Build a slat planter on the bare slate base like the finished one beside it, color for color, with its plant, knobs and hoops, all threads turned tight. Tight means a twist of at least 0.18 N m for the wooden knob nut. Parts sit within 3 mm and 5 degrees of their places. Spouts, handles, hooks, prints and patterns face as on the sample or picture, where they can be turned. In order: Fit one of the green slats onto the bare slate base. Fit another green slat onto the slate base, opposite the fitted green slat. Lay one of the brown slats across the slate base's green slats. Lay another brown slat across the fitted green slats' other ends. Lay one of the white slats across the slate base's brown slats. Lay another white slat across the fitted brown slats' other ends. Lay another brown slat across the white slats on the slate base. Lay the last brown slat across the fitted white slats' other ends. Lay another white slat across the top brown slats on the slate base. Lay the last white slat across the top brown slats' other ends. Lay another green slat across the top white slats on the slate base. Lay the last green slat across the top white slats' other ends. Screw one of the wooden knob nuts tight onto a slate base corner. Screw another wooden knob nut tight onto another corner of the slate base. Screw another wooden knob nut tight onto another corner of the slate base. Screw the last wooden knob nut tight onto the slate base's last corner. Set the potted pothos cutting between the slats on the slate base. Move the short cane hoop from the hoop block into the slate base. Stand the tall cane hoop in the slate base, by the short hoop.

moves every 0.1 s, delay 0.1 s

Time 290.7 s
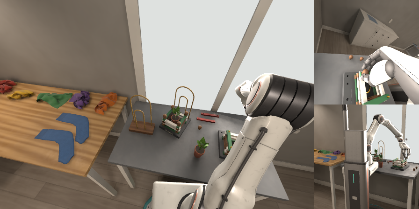C545 R635660357500600501562500422015t522551676i534584678m509590678r486560580l469560572e561544301

R499497500500529500500
R499497500500529500500
R499497500500529501500
R500497500500529501500t501522492m499485493r499501499
R500497500501529500500
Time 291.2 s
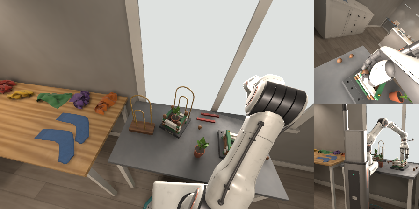C545 R636660357500600500516500401015t521551676i534584678m509590678r486560580l469560572e571554311

R499497500501528500500
R499497500501522500500
R499496501500515500500
R498496500500507500500
Rt505522492i498489496
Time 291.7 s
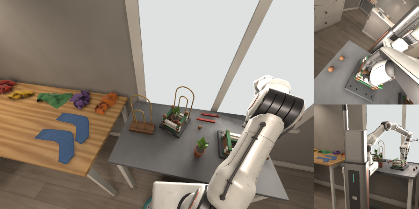C545 R636660357500600499471499404014t519551676i534583677m509591678r485561579l469560572e579562314

hold
hold
R499497500501503500500
R499497500501507500500
R500496499501512500500
R500496499500516500500
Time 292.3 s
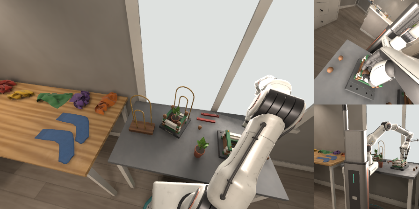C545 R636660357500600500466500406014t519551676i535583677m509590678r485561579l469560572e580563314

R500497499500520500500
R500497499501522500500t506522493m500483493
R499497499501523500500
R499497499501522500500
R499497499501518500500
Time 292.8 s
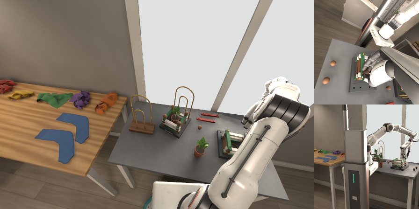C545 R636660357500600500434500425013t520552676i534581677m509591678r485561579l469560572e586567313

R499498500501512500500t502520493m499481492
R499498500500506500500i498494498
hold
Rt498518493i499497499m499480491
R499498500501500500500
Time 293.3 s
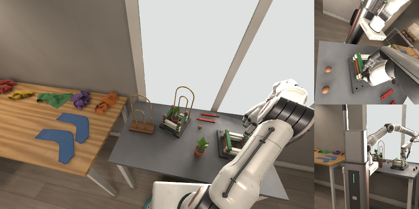C545 R637659356500600499420500440009t525554676i533578676m509591679r485561579l469560572e588568311

hold
hold
Rt498514495i499498499m499485493
R499498500500499500500t499505499i500499500m500495498
Rt500499500i500501500m500501500
R499498499500498500500t500499500i500501500m500501500
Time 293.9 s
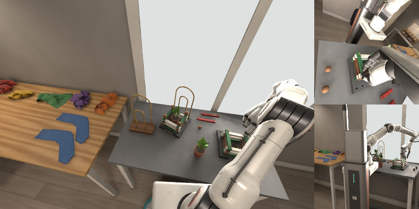C545 R637659357500600500420500440010t525554676i533578676m509592678r485561579l469560572e588568311

R499498499500497500500t500498500i500502500m500501500
R498499499500495500500t500498500i500503500m500502500
R498499500500489500500t499492500i500508501m500505500r500499502l500499502
R499499500500481500500t497490500i500511501m500504499
R498499499500471500500i500509501m499500499r500497509l501497507
